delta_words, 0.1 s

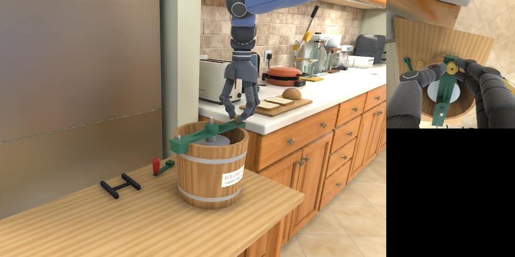R 154 267 898, 0 100 -1, 78 -1 -63, 14, tips 0 -19 176, 15 17 178, -15 18 178. Base. Camera 513, 1 34 94, 100 -2 0

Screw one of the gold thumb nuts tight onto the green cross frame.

R right 1 down 1 away 2 cw 24 close 14t500510496i500494498m500491497 B500500500
